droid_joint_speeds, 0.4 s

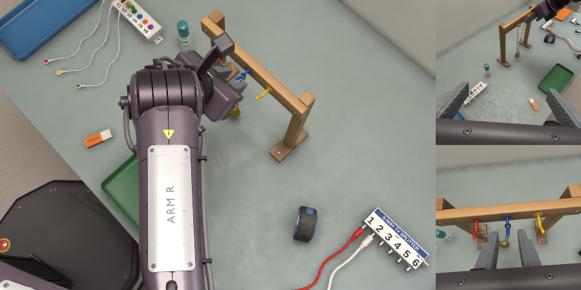R joints 58 81 -70 121 -53 -40 -49, 510 -354 282, 61 -16 -78, -26 -97 0, 26. L joints 42 62 -24 140 -68 -1 -90, 401 69 443, 35 -69 -63, -91 -42 -5, 110. Torso joints 880. Camera 232 -523 1005, 22 17 -96, 52 -85 -3

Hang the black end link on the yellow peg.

[-0.07, -0.11, -0.05, -0.20, 0.20, -0.01, -0.19, 0.77, -0.01, 0.01, 0.01, 0.01, 0.00, 0.00, 0.01, 0.00, 0.000]
